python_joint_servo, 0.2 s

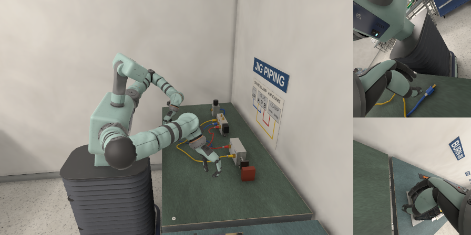R joints 132 99 -109 126 -140 103 -115, 491 -364 214, -1 0 -100, 71 -70 0, 25, tips 13 20 105, 17 58 105, 3 58 105. L joints 88 96 -86 131 -72 76 68, 329 242 83, 0 0 -100, 64 77 0, 25, tips 13 -21 105, 18 -58 105, 3 -58 106. Torso joints 141. Base. Camera 354 -1027 781, 2 90 -44, 100 -5 -5
right.servo_j([2.298, 1.725, -1.895, 2.204, -2.447, 1.797, -2.006])
right.gripper.move(0.025)
right.move_thumb(0.013, 0.020, 0.105)
right.move_index(0.017, 0.058, 0.105)
right.move_middle(0.003, 0.058, 0.105)
left.servo_j([1.538, 1.668, -1.496, 2.283, -1.261, 1.324, 1.185])
left.gripper.move(0.025)
left.move_thumb(0.013, -0.021, 0.105)
left.move_index(0.018, -0.058, 0.105)
left.move_middle(0.003, -0.058, 0.106)
torso.move(0.141)
base.move(0.000, 0.000, 0.000)

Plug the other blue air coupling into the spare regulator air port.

right.gripper.move(0.024)
right.move_thumb(0.012, 0.021, 0.104)
right.move_index(0.018, 0.058, 0.105)
right.move_middle(0.004, 0.058, 0.106)
left.servo_j([1.491, 1.642, -1.515, 2.274, -1.295, 1.251, 1.223])
left.gripper.move(0.027)
left.move_thumb(0.013, -0.020, 0.104)
left.move_index(0.018, -0.059, 0.105)
left.move_middle(0.003, -0.059, 0.106)
